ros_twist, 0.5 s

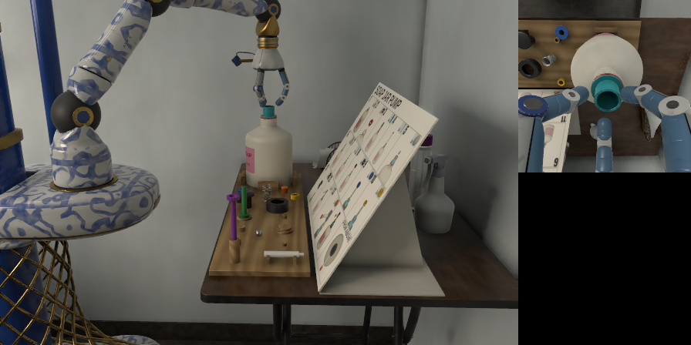R 507 290 262, 0 1 -100, 51 86 1, 41, tips 0 -29 147, 24 14 147, -25 14 147. Base. Camera 545 -1135 476, -5 96 -29, 100 4 -1

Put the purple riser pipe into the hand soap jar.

twist: {linear: {x: -0.019, y: -0.186, z: 0.034}, angular: {x: 0.00, y: 0.00, z: 0.00}}
gripper: {position: 0.041}
thumb: {thumb_x: 0.000, thumb_y: 0.000, thumb_z: 0.000}
index: {index_x: 0.000, index_y: 0.000, index_z: 0.000}
middle: {middle_x: 0.000, middle_y: 0.000, middle_z: 0.000}
cmd_vel: {linear: {x: 0.000, y: 0.000}, angular: {z: 0.000}}
